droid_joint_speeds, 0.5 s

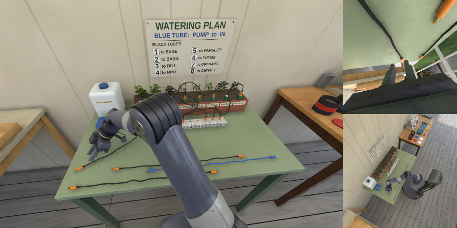R joints -39 48 70 51 62 78, 403 478 53, -31 63 -71, -90 -44 1, 25. Torso joints 375. Base. Head -6 41. Camera 25 146 609, 75 -8 -66, -10 -100 0

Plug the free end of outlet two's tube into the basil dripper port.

[-0.02, 0.01, -0.01, 0.00, -0.01, 0.01, 0.77, 0.000, 0.000, 0.000, 0.000, 0.00, 0.00]
